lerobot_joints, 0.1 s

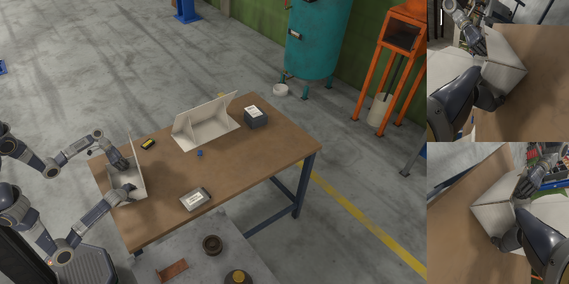R joints 36 19 -53 88 43 -63 -86, 514 -79 820, 51 -4 -86, 3 100 -3, 3, tips 17 33 124, 21 53 125, 5 51 125, -12 50 120, -27 48 109. L joints 19 26 -7 69 56 -87 -118, 538 157 822, 46 -20 -87, 15 98 -15, 15, tips 16 -31 123, 20 -60 124, 4 -61 124, -12 -62 121, -28 -63 109. Torso joints 604. Base. Camera 419 -1184 2186, 34 64 -69, 86 -50 -4
{"right_j1.pos": 36.4, "right_j2.pos": 19.4, "right_j3.pos": -52.8, "right_j4.pos": 88.4, "right_j5.pos": 42.9, "right_j6.pos": -63.4, "right_j7.pos": -85.6, "right_grip.pos": 4, "right_thumb_x.pos": 16.6, "right_thumb_y.pos": 33.2, "right_thumb_z.pos": 123.5, "right_index_x.pos": 20.9, "right_index_y.pos": 52.6, "right_index_z.pos": 124.8, "right_middle_x.pos": 5.3, "right_middle_y.pos": 50.7, "right_middle_z.pos": 124.8, "right_ring_x.pos": -11.6, "right_ring_y.pos": 50.1, "right_ring_z.pos": 119.9, "right_little_x.pos": -27.1, "right_little_y.pos": 47.9, "right_little_z.pos": 108.8, "left_j1.pos": 18.9, "left_j2.pos": 25.6, "left_j3.pos": -7.0, "left_j4.pos": 69.2, "left_j5.pos": 55.6, "left_j6.pos": -86.7, "left_j7.pos": -118.0, "left_grip.pos": 16, "left_thumb_x.pos": 16.2, "left_thumb_y.pos": -30.7, "left_thumb_z.pos": 123.2, "left_index_x.pos": 20.4, "left_index_y.pos": -59.7, "left_index_z.pos": 123.6, "left_middle_x.pos": 4.3, "left_middle_y.pos": -61.5, "left_middle_z.pos": 123.9, "left_ring_x.pos": -12.3, "left_ring_y.pos": -62.0, "left_ring_z.pos": 120.9, "left_little_x.pos": -27.7, "left_little_y.pos": -63.3, "left_little_z.pos": 109.2, "t1.pos": 603.9, "forward.pos": 0.0, "left.pos": 0.0, "turn_left.pos": 0.0}

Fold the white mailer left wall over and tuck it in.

{"right_j1.pos": 36.2, "right_j2.pos": 19.6, "right_j3.pos": -52.7, "right_j4.pos": 88.1, "right_j5.pos": 43.4, "right_j6.pos": -63.0, "right_j7.pos": -85.7, "right_grip.pos": 0, "right_thumb_x.pos": 15.6, "right_thumb_y.pos": 61.6, "right_thumb_z.pos": 110.7, "right_index_x.pos": 20.3, "right_index_y.pos": 47.7, "right_index_z.pos": 123.1, "right_middle_x.pos": 5.1, "right_middle_y.pos": 38.4, "right_middle_z.pos": 117.8, "right_ring_x.pos": -11.3, "right_ring_y.pos": 47.9, "right_ring_z.pos": 118.9, "right_little_x.pos": -26.2, "right_little_y.pos": 46.1, "right_little_z.pos": 108.2, "left_j1.pos": 19.1, "left_j2.pos": 25.2, "left_j3.pos": -6.5, "left_j4.pos": 65.6, "left_j5.pos": 57.1, "left_j6.pos": -84.8, "left_j7.pos": -122.9, "left_grip.pos": 15, "left_thumb_x.pos": 16.5, "left_thumb_y.pos": -31.9, "left_thumb_z.pos": 122.7, "left_index_x.pos": 20.4, "left_index_y.pos": -60.0, "left_index_z.pos": 124.1, "left_middle_x.pos": 4.3, "left_middle_y.pos": -60.8, "left_middle_z.pos": 123.6, "left_ring_x.pos": -12.3, "left_ring_y.pos": -62.1, "left_ring_z.pos": 120.8, "left_little_x.pos": -27.8, "left_little_y.pos": -63.4, "left_little_z.pos": 109.1, "t1.pos": 602.9, "forward.pos": 0.0, "left.pos": 0.1, "turn_left.pos": 0.0}
